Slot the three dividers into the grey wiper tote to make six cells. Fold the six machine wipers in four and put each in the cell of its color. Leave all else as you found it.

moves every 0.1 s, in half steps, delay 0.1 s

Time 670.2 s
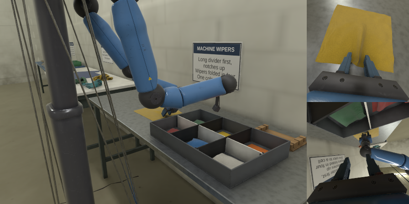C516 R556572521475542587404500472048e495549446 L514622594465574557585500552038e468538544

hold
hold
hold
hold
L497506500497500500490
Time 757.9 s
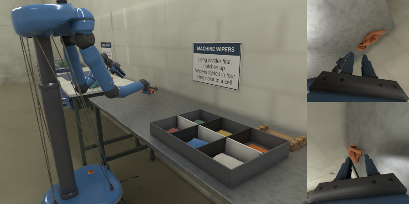C516 R486611715517546587491589455040e427580601 L433579727566574513538453579026e356588673

hold
hold
R501504504503502500500 L500500500
R502506509503506500500
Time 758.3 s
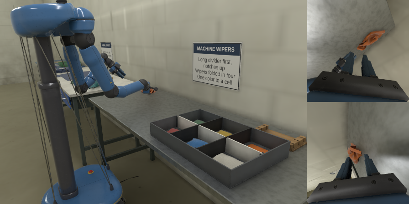C516 R486612716518545587491589456040e427580601 L433580727566575513538453579026e356587672

R503508513502508499500
R503510516503512497500
R504512517504514499500
R504512517504512499500
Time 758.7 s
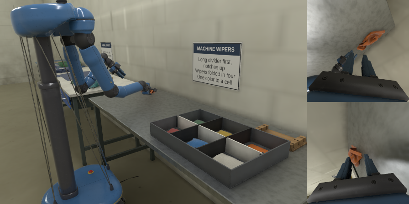C516 R487614719525543587488590459040e426579603 L433579727566574513538453579026e356587672

R504512517504512499500
R504512517503512500500
R504508517503510500500
R505506519
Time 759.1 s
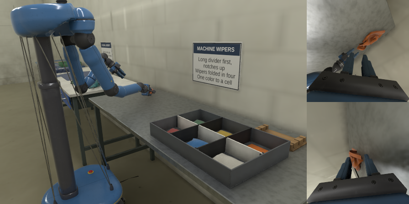C516 R488616723533541585485591462040e426578607 L433579727566574513538453579026e356587672

R505504519500502500500
R508502519
R508502519
R509498521
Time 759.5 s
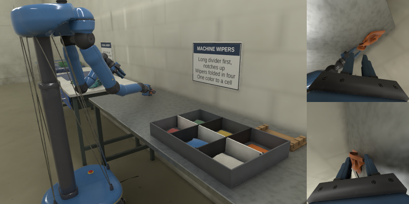C516 R489617728534540585485591463040e429575612 L433580727566574513538453579026e356587672

R505500516
R504500512
hold
hold
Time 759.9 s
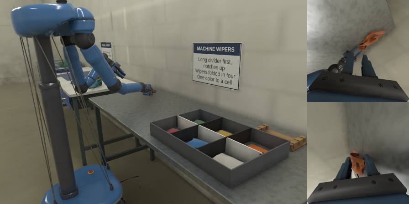C516 R491617731533540585485591463040e431572615 L433580727566574513538453579026e356587672

hold
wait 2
R502500499
hold
hold
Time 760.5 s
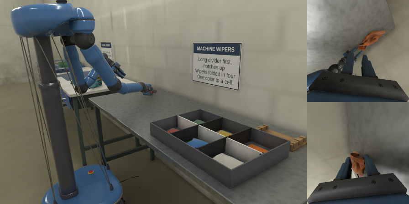C516 R491617730533541585485591462040e431572615 L433580727566574513538453579026e356587672

R499500498
hold
hold
R500494500
R500490500
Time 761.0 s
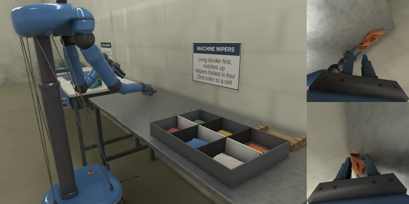C516 R491617730533541585485591462040e430573614 L433580727566574513538453579026e356587672

R500486500
R500482500
R498480501
R500480503
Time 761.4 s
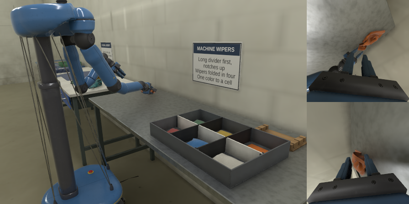C516 R491613730534541585485591462040e430573614 L433580727566574513538453579026e356587672

R501482504
R503482507
R502486506
R501490504
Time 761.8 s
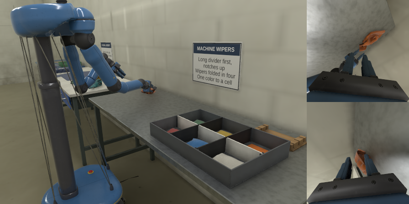C516 R491610731534541585485591462040e430573614 L433580727566574513538453579026e356587672

hold
hold
hold
R500500500499500498460
hold
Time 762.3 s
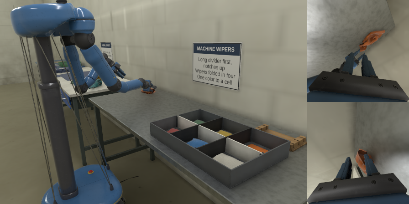C516 R491609732533541585485591462040e430573614 L433580727566574513538453579026e356587672

hold
R500498500
hold
hold
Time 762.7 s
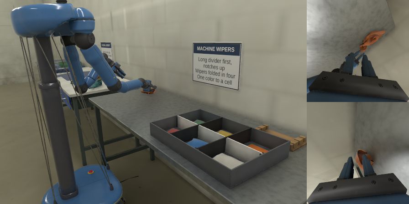C516 R491609732534541585485591462014e430572615 L433580727566574513538453579026e356587672

hold
hold
hold
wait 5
R500496500 L500496500
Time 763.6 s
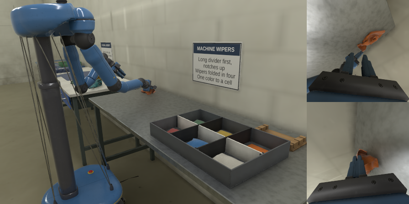C516 R491609732534541585485591462002e430572615 L433580727566574513538453579026e356587672

R500488500e500490500 L500488500e499488498
R500476500e500474500 L500474500e497474497
R499462498e500462500 L499462498e499462498
R499452498e499460498 L499452498e501458502
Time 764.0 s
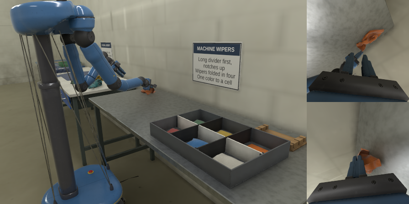C516 R491604732534541585485591462002e430568615 L433574727566574513538453579026e356582673

R499448498e499460498 L499448498e504458505
R500452500e499460498 L500454500e501458502
R500456500e500460500 L500458500e500460500
R500458500e500460500 L500458500e500460500
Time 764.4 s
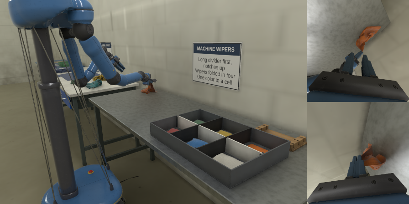C516 R491593732534541585485591462002e430558614 L433564726566574513538453579026e356573673

R500458500e500460500 L500458500e500460500
R500460500e500460500 L500458500e499460498
R500460500e500460500 L500460500e499460498
R500462500e500460500 L500462500e497460497
